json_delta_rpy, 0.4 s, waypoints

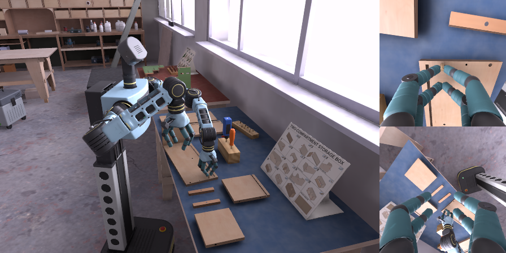R 369 -374 1225, 5 3 -100, -94 34 -4, 41, tips 19 -28 131, 19 28 131, -19 28 131, -19 -28 131. L 455 -69 893, 0 -1 -100, -87 -50 1, 3, tips 18 8 132, 19 -11 131, -19 -7 130, -19 5 130. Base. Camera 545 -1281 1735, -13 89 -43, 99 15 -1

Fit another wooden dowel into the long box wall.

{"right": {"position": {"x": 0.7, "y": -0.2, "z": -0.3}, "rotation": {"roll": -0.1, "pitch": 0.0, "yaw": 0.0}, "grip": 0.37, "thumb": {"thumb_x": 0.0, "thumb_y": -0.5, "thumb_z": -0.4}, "index": {"index_x": 0.0, "index_y": 0.3, "index_z": 0.1}, "middle": {"middle_x": 0.0, "middle_y": 0.4, "middle_z": 0.1}, "ring": {"ring_x": 0.0, "ring_y": -1.2, "ring_z": -0.4}}, "left": {"position": {"x": 0.7, "y": -0.2, "z": -1.1}, "grip": 0.05, "thumb": {"thumb_x": 0.0, "thumb_y": 2.2, "thumb_z": 0.1}, "index": {"index_x": 0.0, "index_y": -2.1, "index_z": 0.0}, "middle": {"middle_x": 0.0, "middle_y": -2.1, "middle_z": 0.1}, "ring": {"ring_x": 0.0, "ring_y": 2.2, "ring_z": 0.1}}}
